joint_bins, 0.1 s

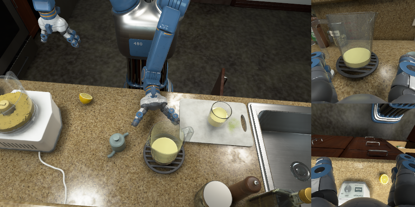R joints 37 14 18 116 -32 48 -88, 379 -350 632, 0 0 -100, 0 100 0, 115, tips 0 -72 116, 15 70 117, -15 70 117. L joints -14 74 -10 90 22 -71 73, 695 89 550, 98 17 -7, 17 -99 0, 115, tips 0 78 112, 15 -77 113, -15 -77 114. Torso joints 273. Camera 1063 86 1238, -55 0 -84, -7 100 4

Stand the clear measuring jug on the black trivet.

128 128 128 128 128 128 128 255 128 128 128 128 128 128 128 128 128 123 122 128 143 131 120 130 255 128 128 128 128 128 128 128 128 128 128
